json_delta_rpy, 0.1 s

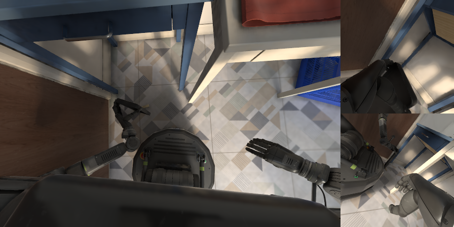R 199 -355 438, 8 19 -98, 38 90 21, 50, tips 15 14 124, 21 79 125, 4 79 125, -13 79 122, -27 82 110. L 381 276 348, 93 -21 -29, -23 -97 -1, 96, tips 15 26 116, 21 -117 117, 5 -116 120, -12 -115 117, -29 -110 98. Base. Head 5 55. Camera 300 5 971, 7 5 -100, 7 -100 -5

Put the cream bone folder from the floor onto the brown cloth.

{"base": {"forward": -5.0, "left": -8.0, "turn_left": 0.6}}
